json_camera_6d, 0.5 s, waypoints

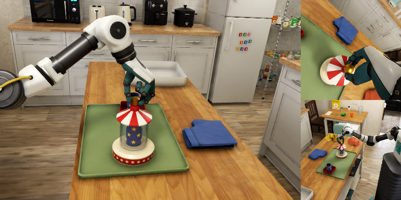R -46 -2 798, -23 90 37, 95 12 28, 20, tips 15 29 124, 24 65 126, 6 64 125, -10 41 57, -21 41 52. Base. Camera 535, 6 -91 -41
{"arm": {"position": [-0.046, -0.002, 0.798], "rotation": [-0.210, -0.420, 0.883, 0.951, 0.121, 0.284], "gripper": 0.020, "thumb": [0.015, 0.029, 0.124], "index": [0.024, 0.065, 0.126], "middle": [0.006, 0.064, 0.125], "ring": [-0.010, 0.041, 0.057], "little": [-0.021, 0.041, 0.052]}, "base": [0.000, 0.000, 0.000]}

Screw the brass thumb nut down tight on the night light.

{"arm": {"position": [-0.046, -0.002, 0.797], "rotation": [0.656, -0.274, 0.703, 0.730, 0.466, -0.500], "gripper": 0.006, "thumb": [0.016, 0.034, 0.123], "index": [0.023, 0.061, 0.125], "middle": [0.006, 0.062, 0.124], "ring": [-0.010, 0.041, 0.057], "little": [-0.021, 0.042, 0.051]}, "base": [0.000, 0.000, -0.001]}
